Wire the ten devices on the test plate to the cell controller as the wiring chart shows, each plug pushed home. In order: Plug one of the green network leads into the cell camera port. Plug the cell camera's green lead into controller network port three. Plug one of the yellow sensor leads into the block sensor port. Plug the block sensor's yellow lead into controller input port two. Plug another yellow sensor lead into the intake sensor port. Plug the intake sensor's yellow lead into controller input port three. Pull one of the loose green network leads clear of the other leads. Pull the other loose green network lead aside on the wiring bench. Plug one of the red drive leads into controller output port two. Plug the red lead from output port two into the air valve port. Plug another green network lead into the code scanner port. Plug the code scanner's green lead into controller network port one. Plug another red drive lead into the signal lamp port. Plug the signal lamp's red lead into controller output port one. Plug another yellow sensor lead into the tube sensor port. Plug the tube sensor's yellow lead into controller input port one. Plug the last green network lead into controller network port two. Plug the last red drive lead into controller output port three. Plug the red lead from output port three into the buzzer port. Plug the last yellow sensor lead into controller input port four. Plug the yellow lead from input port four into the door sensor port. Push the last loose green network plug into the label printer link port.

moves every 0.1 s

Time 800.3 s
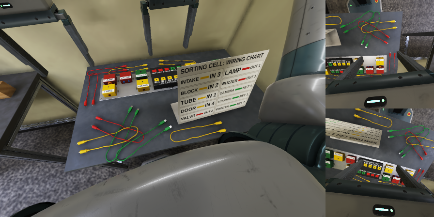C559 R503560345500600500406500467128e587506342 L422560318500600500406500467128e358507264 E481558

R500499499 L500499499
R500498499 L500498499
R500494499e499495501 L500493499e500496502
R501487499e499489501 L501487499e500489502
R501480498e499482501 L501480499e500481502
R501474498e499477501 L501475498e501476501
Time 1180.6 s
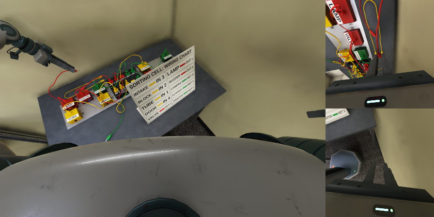C566 R641597282497597525599500514028e651562187 L360631369526595517446500584014e340548275 E497566

L531488504493517514500
L532490504493517514500
L532493504494517514500
L532495504495517514500
L532496504496517515500
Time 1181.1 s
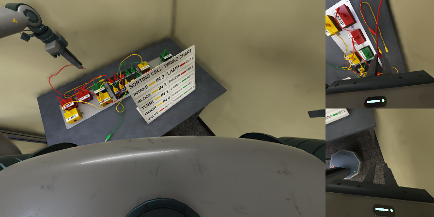C566 R641596282497597525599500514028e651561186 L373627371509600503470500595014e347542288 E497566

L533498503496517515500
L533498504497517515500
L533499505498517515500
L533499504499517515500
L533500504500517515500
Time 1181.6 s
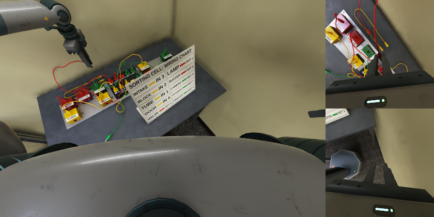C566 R641596282497597525599500514028e651561186 L387626373486599499495500600014e357538301 E497566

L532499504501517515500e528491528
Re501502502 L532500504501517515500e530491529
L532500504502517515500e531491527
L532502503503518515500
L532502504504518515500
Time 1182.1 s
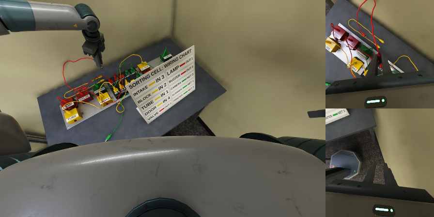C566 R641596282497597525599500514028e651562187 L401627376465593508521500598014e369534312 E497566

L532504504504517515500
L532505504505517514500
L531508503506517514500
L531510503507517513500
L531517503507517513500e536511522
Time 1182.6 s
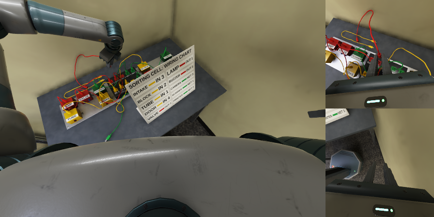C566 R641596282497597525599500514028e651562187 L415630377450583525545500589014e383535322 E497566

L531524504507516512500e535522521
L524531503506511509500e527533516
L516532502e516536510
L506523500e506526504
L502511499501501500500e502511501
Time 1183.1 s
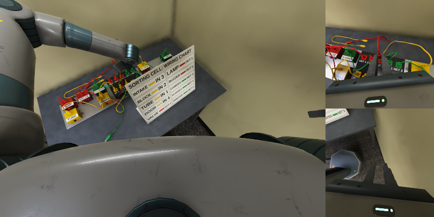C566 R640596282497597525599500514028e650562186 L424641379445574538557500582014e393546328 E497566

hold
hold
hold
hold
hold
hold
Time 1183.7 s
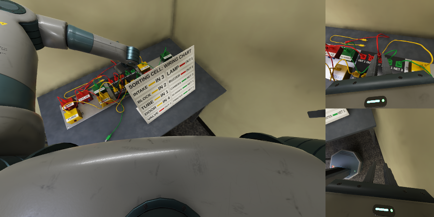C566 R641596282497597525599500514028e651562186 L424643379446574539558500582014e393547328 E497566

hold
hold
L498499499
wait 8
L505501495499500500500
L509503492
L510508492
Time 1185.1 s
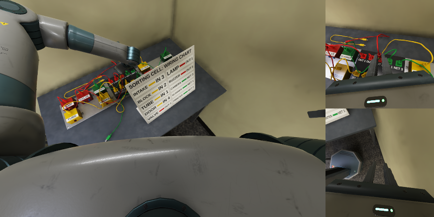C566 R641596282497597525599500514028e651562186 L425643378446574539558500581014e394547329 E497566

L506512495
L503515497
L500515499500500499500
L499512499
L498508499
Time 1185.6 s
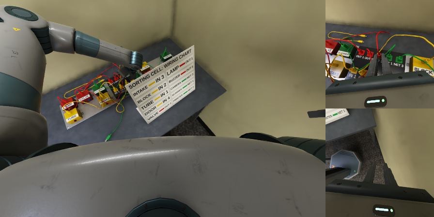C566 R640596282497597525599500514028e651562186 L427649377446575538558500582014e396552329 E497566

L495503500
L491501502
L487499503
L487499503
L492499501e497495499
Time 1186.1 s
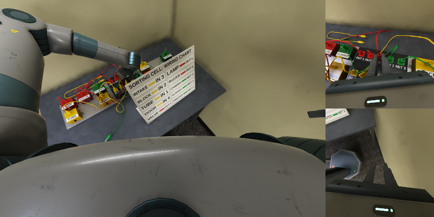C566 R640596282497597525599500514028e651562186 L424650378446575538558500582014e393552328 E497566

L499499499e502498501
Le504497502
L502499498
hold
hold
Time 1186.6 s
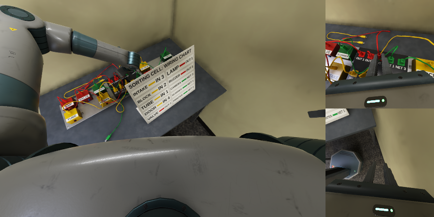C566 R640596282497597525599500514028e651562187 L424649378446575538558500582014e394551329 E497566

hold
L499502499
L499506499
L499509499
L499509499
hold
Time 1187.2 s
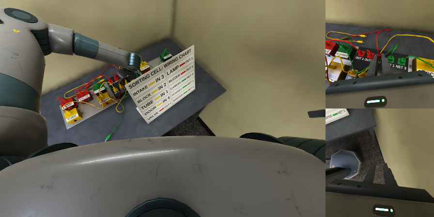C566 R640596282497597525599500514028e650562187 L424651378446575539558500582014e394553329 E497566

L498506500
L498505499
L498506499
L498507499
hold
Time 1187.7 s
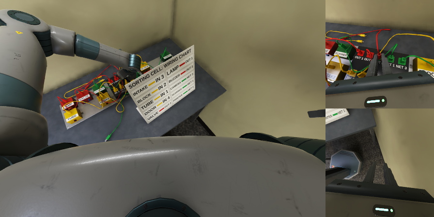C566 R640596282497597525599500514028e650562187 L424652378445574539558500582014e395554329 E497566

L498507500
hold
hold
hold
L498507499
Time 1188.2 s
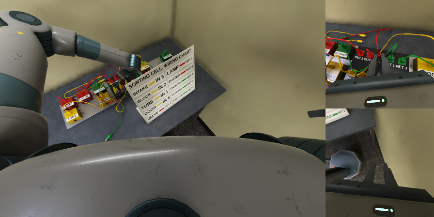C566 R640596282497597525599500514028e650562188 L424653379445574539558500582014e395554330 E497566

L498508499
L498508499
L498507499
L498508499
L498509499
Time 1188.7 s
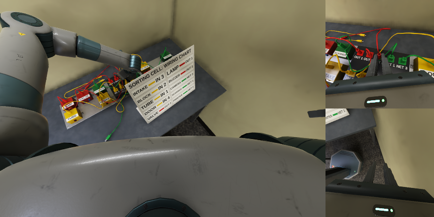C566 R640596282497597525599500514028e650562188 L424654379445574539558500582014e395555330 E497566

hold
L498510499
hold
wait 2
L499503499
L499498499498501498514
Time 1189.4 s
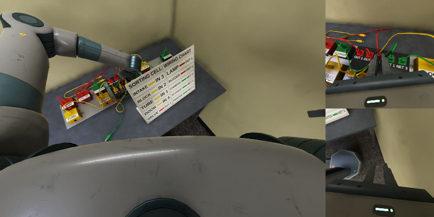C566 R640596282497597525599500514028e651562188 L424654379445574539558500582015e395555330 E497566

L499496499
hold
hold
L500496497
L504485495
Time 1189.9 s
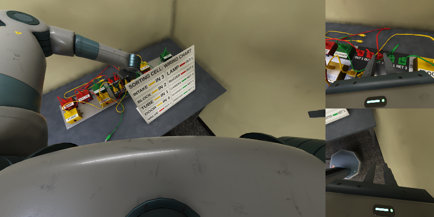C566 R641596282497597525599500514028e651562187 L424652378446575538558500581028e394554329 E497566

L508472492
Re501499502 L509458488499503498500e492470497
L506451485498507496500e481461491
L497455486495512494500
L489465487493516493500
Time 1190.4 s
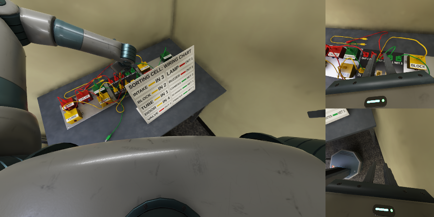C566 R640597282497597525599500514028e650562186 L426636373454579541566500575028e388542326 E497566

L481477489492518492500
L476483491491519492500
L473487492491519492500
L471491492490519492500
L470494493490519493500e459489460
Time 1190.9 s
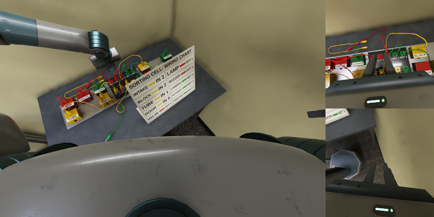C566 R641597282497597525599500514028e651562186 L416630370474588539584500554028e367534310 E497566

L469496494489519494500
L469498495489519495500
L469499495489519495500e470505466
L468501495489519495500e474509469
L468501495489519496500e479509474
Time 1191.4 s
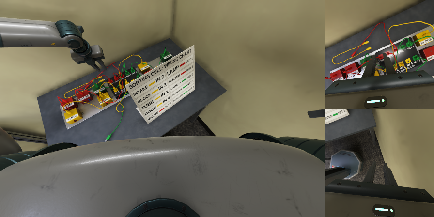C566 R641596282497597525599500514028e651562187 L403629368491595529596500528028e353533295 E497566

L469501496489519497500
L469501496489519498500
L470503496488519498500
L470503496488520499500
L470504496488520500500
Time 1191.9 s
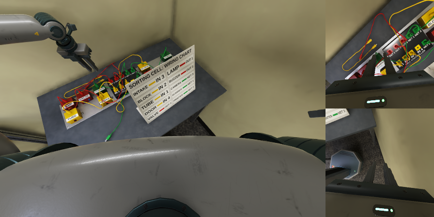C566 R641596282497597525599500514028e651562187 L390630366500599513600500500028e349535289 E497566

L469504496488520501500
L470506495488519502500
L470506495489519502500
L471507496489519503500
L471508496489519503500
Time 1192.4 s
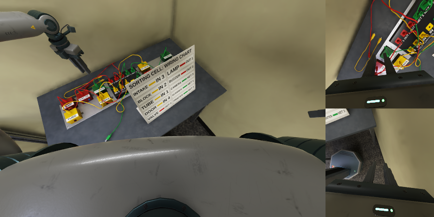C566 R641596282497597525599500514028e651562187 L377633365499600496596500472028e350537292 E497566

L471511496489519505500e513503518
L472512496489519505500
L473514496489520506500
L474516496489519506500
L476520497490519507500
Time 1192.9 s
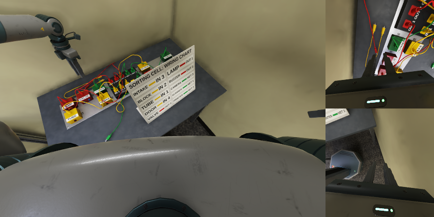C566 R641596282497597525599500514028e651562187 L366639364489597481584499446028e356540299 E497566

L479525497491518507500
Re501500502 L482530497494515506500e511523514
Re501500503 L485532497496510505500e507526509
L489524497498506503500
hold
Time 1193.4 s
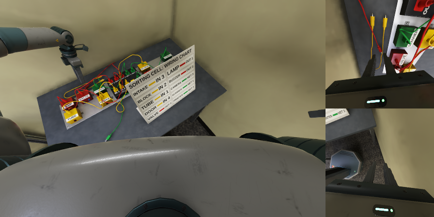C566 R641596282497597525599500514028e651562187 L359651363478594476573500432028e360548304 E497566

hold
hold
hold
hold
hold
L499503498498500503500
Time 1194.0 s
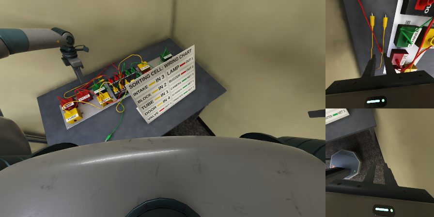C566 R641596282497597525599500514028e651562187 L359651363477594476573500432028e360549304 E497566

L499508497494500506500
L499512496490500509500
L499514497488500511500
L499515497487500513500
L499515497487500514500
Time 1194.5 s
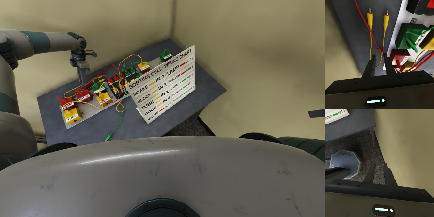C566 R641596282497597525599500514028e651562187 L358657361465585462573500432028e370555313 E497566

L499515497487500513500e542538525
L500514498488500511500
L500516497492500508500
L500516498
L499511498
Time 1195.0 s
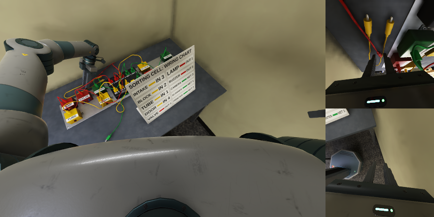C566 R641596282497597525599500514028e651562186 L358664361455574451573500432028e385568321 E497566

hold
L499501499
hold
L500500499500500500472
hold
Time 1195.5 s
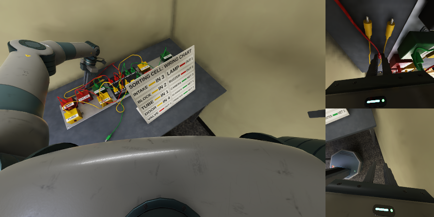C566 R641596282497597525599500514028e651562186 L358665361454574451573500432013e386570322 E497566

hold
hold
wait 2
L501485499
L502470500501500499500
L505452501505500496500
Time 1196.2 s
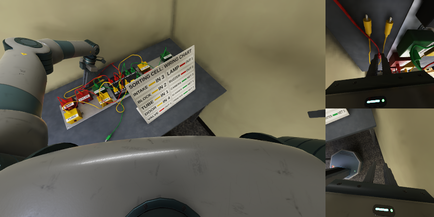C566 R641596282497597525599500514028e651562186 L359661361454574452573501432013e384566321 E497566

L509443501508500492500
L516438501512499488500
L524440503514499485500
L535447506516499484500
L545455509516499483500
